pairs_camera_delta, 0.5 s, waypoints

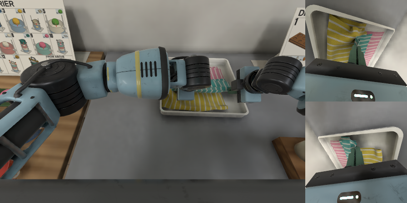R 309 -43 554, 1 10 99, -2 99 -10, 2. L 107 -53 554, 2 7 100, 3 -100 7, 2. Base. Head 0 55. Camera 485, 0 -57 -82

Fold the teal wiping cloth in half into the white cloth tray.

R: position x=+0 y=+19 z=+5 grip=+1 | L: position x=-1 y=+20 z=+5 rotation rx=+0.1 ry=+0.0 rz=+0.0 grip=+1 | base forward=+0 left=+0 turn_left=+0.0
